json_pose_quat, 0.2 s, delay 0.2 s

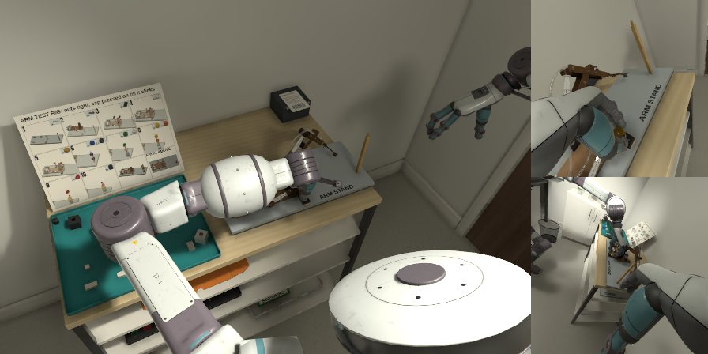R 805 -450 222, 0 1 -100, 9 100 1, 119, tips 21 -14 152, 30 130 154, 6 130 155. L 741 7 60, 0 0 -100, -97 26 0, 18, tips 22 -40 152, 33 -77 153, 9 -80 153. Base. Camera -36 240 1015, 66 -9 -75, -10 -99 4
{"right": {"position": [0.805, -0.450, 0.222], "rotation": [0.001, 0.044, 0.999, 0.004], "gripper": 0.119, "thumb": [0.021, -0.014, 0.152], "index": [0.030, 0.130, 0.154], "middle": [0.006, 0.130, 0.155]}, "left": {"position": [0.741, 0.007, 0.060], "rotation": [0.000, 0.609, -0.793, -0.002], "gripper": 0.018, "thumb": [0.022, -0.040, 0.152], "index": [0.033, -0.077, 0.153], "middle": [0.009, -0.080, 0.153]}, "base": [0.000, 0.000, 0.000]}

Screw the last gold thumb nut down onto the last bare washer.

{"right": {"position": [0.805, -0.449, 0.222]}, "left": {"position": [0.742, 0.006, 0.062], "rotation": [0.003, 0.328, -0.945, 0.001], "gripper": 0.002, "thumb": [0.023, -0.060, 0.146], "index": [0.032, -0.068, 0.151], "middle": [0.009, -0.068, 0.150]}}
